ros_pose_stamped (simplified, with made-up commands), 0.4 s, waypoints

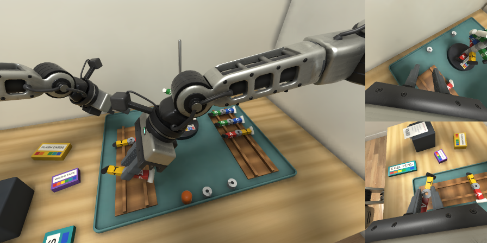R 337 54 125, -3 64 -77, 100 5 1, 23. L 589 88 101, 46 -45 -77, -70 -71 0, 34. Base. Head -12 42. Camera 122 -18 430, 73 -16 -66, -21 -98 0
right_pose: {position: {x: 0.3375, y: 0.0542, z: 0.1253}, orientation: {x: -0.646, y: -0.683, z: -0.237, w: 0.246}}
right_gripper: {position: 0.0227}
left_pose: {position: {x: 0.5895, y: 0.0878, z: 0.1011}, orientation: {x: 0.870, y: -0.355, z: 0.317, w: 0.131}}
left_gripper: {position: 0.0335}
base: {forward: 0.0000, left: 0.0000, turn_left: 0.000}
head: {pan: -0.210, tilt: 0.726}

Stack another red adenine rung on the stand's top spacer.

right_pose: {position: {x: 0.3597, y: 0.0440, z: 0.1742}, orientation: {x: -0.784, y: -0.518, z: -0.287, w: 0.188}}
right_gripper: {position: 0.0000}
left_pose: {position: {x: 0.5895, y: 0.0879, z: 0.1011}, orientation: {x: 0.870, y: -0.355, z: 0.317, w: 0.131}}
base: {forward: -0.0001, left: 0.0000, turn_left: 0.000}
